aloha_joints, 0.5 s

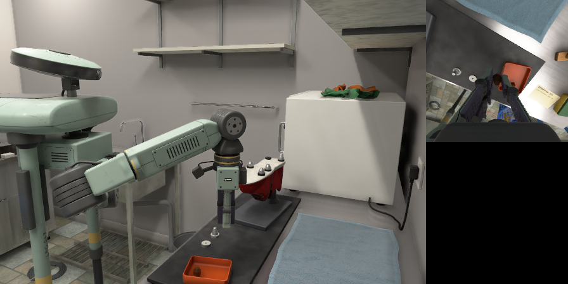R joints 71 108 -67 98 -67 109 -157, 660 -139 1044, 0 1 -100, 22 -98 -1, 16. Torso joints 616. Base. Camera 779 -895 1406, -19 96 -21, 98 20 0
[1.236, 1.888, -1.165, 1.718, -1.168, 1.899, -2.745, 0.13, 0.616, 0.000, 0.000, 0.000]

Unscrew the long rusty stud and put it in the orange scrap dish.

[1.369, 1.806, -1.245, 1.780, -1.259, 1.828, -2.834, 0.00, 0.616, 0.000, 0.000, 0.000]
